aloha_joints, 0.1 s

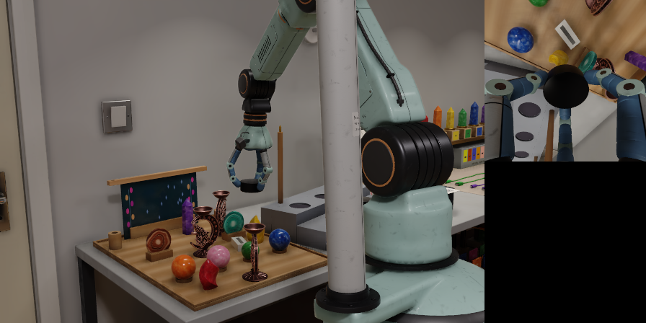R joints 11 25 101 4 47 -13, 504 -83 169, 5 3 -100, 100 -1 5, 53, tips 0 -33 146, 30 18 146, -30 18 146. Torso joints 319. Base. Camera -537 757 469, 78 -60 -18, -62 -79 -2
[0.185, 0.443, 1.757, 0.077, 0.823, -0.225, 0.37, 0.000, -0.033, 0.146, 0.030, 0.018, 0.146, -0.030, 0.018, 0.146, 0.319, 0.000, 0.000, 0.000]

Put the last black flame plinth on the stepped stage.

[0.287, 0.408, 1.825, 0.087, 0.804, -0.387, 0.27, 0.000, -0.012, 0.138, 0.004, 0.002, 0.134, -0.003, 0.001, 0.134, 0.319, 0.000, 0.000, 0.000]
